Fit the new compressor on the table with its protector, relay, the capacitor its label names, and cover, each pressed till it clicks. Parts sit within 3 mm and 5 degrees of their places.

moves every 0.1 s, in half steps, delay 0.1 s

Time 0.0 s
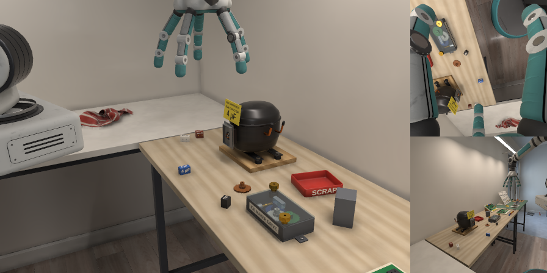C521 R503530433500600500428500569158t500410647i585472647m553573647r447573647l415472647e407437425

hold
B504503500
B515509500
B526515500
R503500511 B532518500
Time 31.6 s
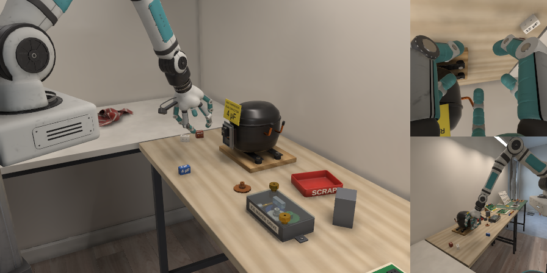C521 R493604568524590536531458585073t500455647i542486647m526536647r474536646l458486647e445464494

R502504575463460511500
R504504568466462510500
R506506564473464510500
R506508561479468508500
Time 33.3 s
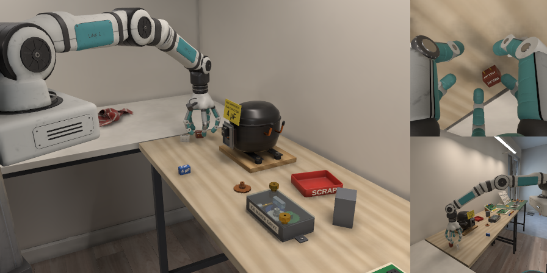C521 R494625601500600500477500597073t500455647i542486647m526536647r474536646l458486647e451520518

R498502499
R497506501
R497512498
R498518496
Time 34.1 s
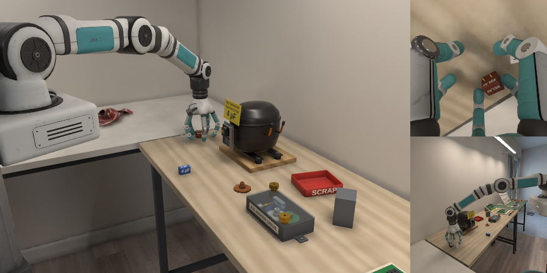C521 R494631601500600500477500597072t500456647i542486647m526536647r474536646l458486647e451526519

Rt500506500i490504500m494491500r507491500l511504500
Rt500506500i494502500m497496500r504495500l506502500
Rt500502499i499501499m499500499r501500499l502501499
Ri500500499m499500499r501501499
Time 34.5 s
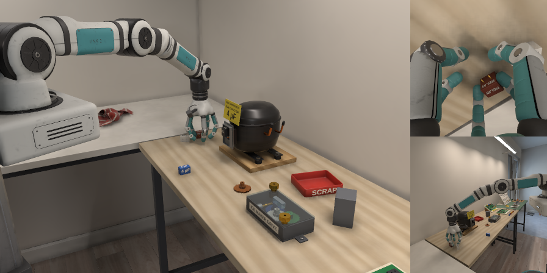C521 R494631601500600500477500597054t500466647i531490647m522527647r478528647l469490647e451527519

hold
Rr501500500
R498496496
hold
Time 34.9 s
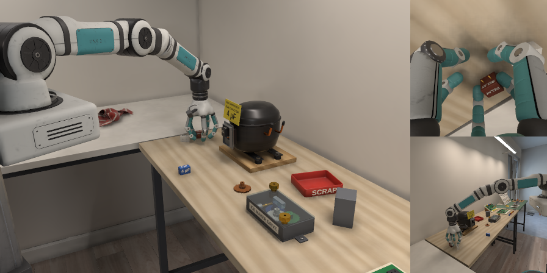C521 R494631601500600500477500597054t500467646i531490646m522528646r478529646l469490646e451527519

hold
hold
R500496496
hold
hold
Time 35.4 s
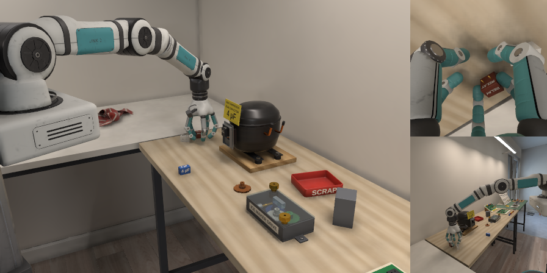C521 R494631601500600500477500597054t500467646i531490646m522528646r478529646l469490646e451526519

hold
R499486497
R499472497
R499460497
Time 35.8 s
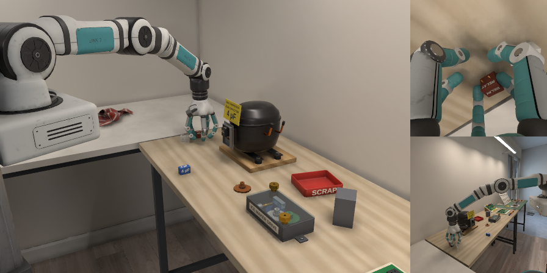C521 R494630601500600500477500597054t500467646i531490646m522528646r478529646l469490646e451525519

R499456495
R499458495
R500468496
R499482497
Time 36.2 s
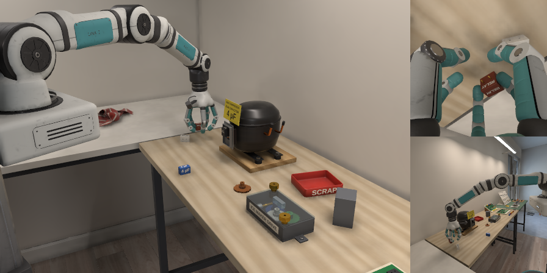C521 R494622601500600500477500597054t500467646i531490646m522528646r478529646l469490646e450517518

hold
hold
hold
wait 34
R496488479503512502500t500501500i499500500m498499500l501500500
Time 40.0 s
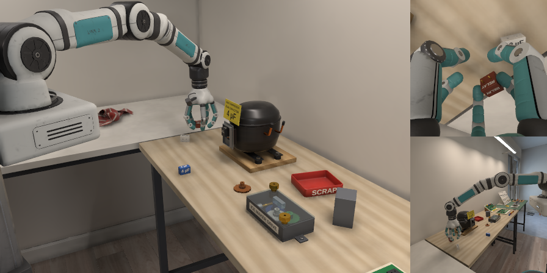C521 R494620601500600500477500597054t500467646i531490646m522528646r478529646l469490646e450516518

R490480462506526506500r502499500
R486472448510536506500l502500500
R484470437512544507500m498499499r502498499
R484466428512550507500
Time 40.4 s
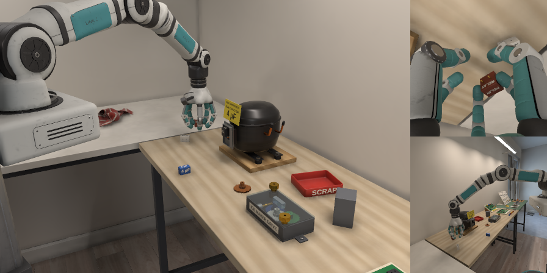C521 R492617595497600504494495600053t500468646i531490646m522528647r478529647l470490646e451502515

R486464422513556505500r502499499
R491462413517562503500
R500462405520568502500
R509462398520570502500
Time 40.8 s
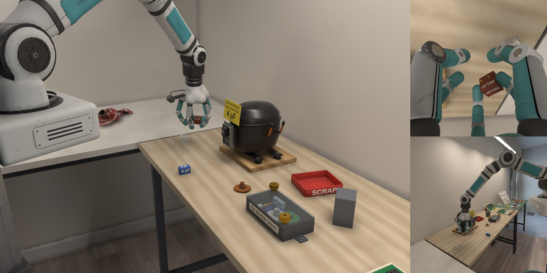C521 R489609579499598517536484592052t500468646i531490646m521527646r478528646l471490646e450479504

R518462395519570499500
R523462393518566497500
R526464397515558497500
R528466412511546497500
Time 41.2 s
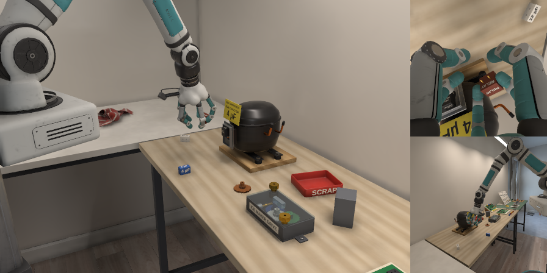C521 R493601557512595530576472558052t500468646i531490646m521527646r478528646l471490646e447461488

R536474435506532497500
R538482460504518498500
R535490484502510497500
R525494496
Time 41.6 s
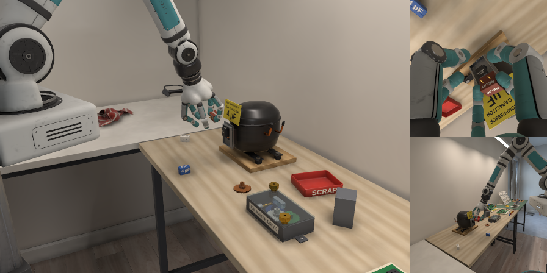C521 R501595543522592532588467534052t500468646i530490646m521527646r478528646l471490646e446455479

hold
R502498497
hold
hold
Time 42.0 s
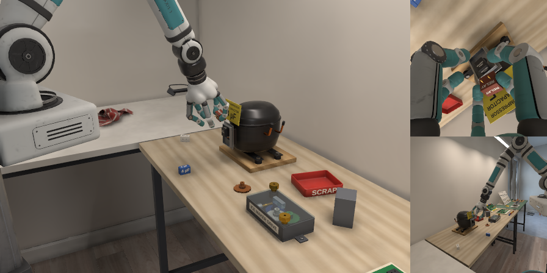C521 R504594543524592532588466532052t500468646i530490646m521527646r478528646l471490646e447455479

hold
hold
R501500498
hold
hold
R499498497
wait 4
R499498497
hold
hold
hold
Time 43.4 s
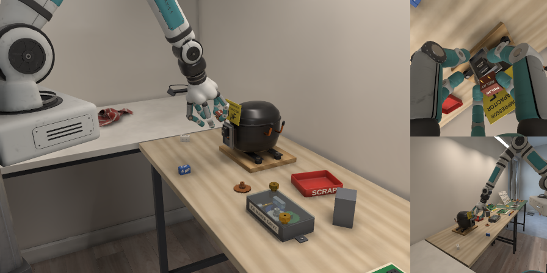C521 R504595543524592532588466532052t500468646i530490646m521527646r478528646l471490646e447455479

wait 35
R510500503502500501500
R518500508
R522500510502502501500
R522498510
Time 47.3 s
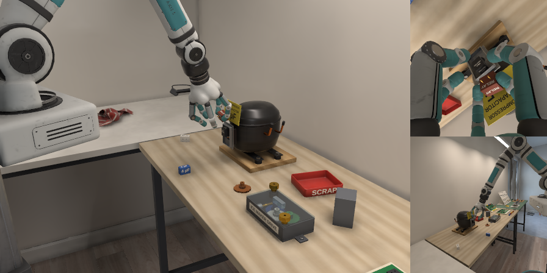C521 R507595545523592532589466532052t500468646i530490646m521527646r478528646l471490646e448456480

R518494506502500501500
R513488501
R511486497
R508486498501500498500
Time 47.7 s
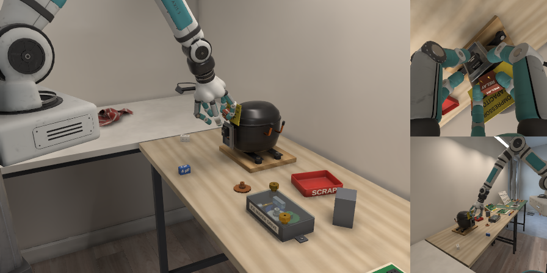C521 R510594546523592533589467531052t500468646i530490646m521527646r478528646l471490646e450457480

R505492499502502492500
R502498497501504487500
R501500498502504485500
R500500500509504484500
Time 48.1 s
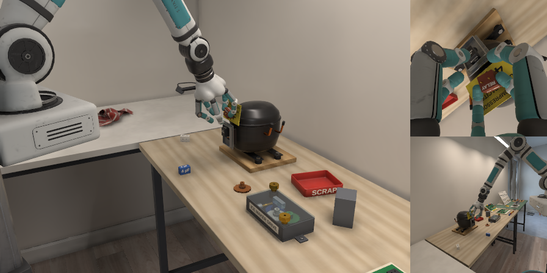C521 R512593546530590533587461530052t500468646i530490646m522527646r478528646l471490646e449457480

R498500499515504486500
R498500499515504483500m498500500
R500500500511504481500
R501502498508504479500
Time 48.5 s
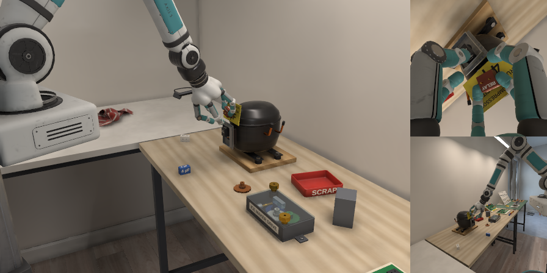C521 R512593547541582540582448523052t500468646i530490646m522527646r478527646l471490646e448456481

R502502497506504478500
R502502497507506476500
R501502498511506474500
R501502498512506475500
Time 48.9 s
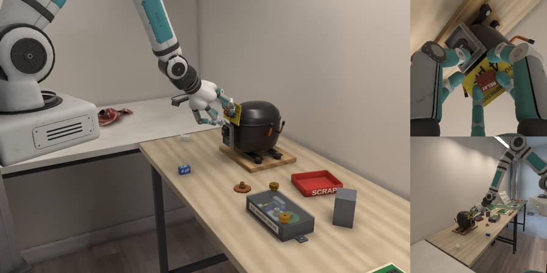C521 R513593547556571542573433516052t500468646i530490646m521527646r478527646l471490646e447458484

R503502499512506475500
R503500499512506475500
R501498498508504482500
R502496497
